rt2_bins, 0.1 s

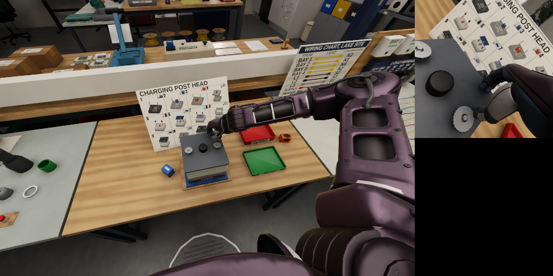R 504 -133 155, 0 0 -100, 94 33 0, 33, tips 12 20 103, 20 65 105, 5 66 106, -8 34 56, -18 33 50. Base. Head -13 52. Camera 126 -19 647, 61 -14 -78, -22 -98 0

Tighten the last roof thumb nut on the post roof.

0 124 127 128 128 128 128 126 129 127 128 128 128 128 128 128 128 128 128 128 128 128 128 128 128 128 128 128
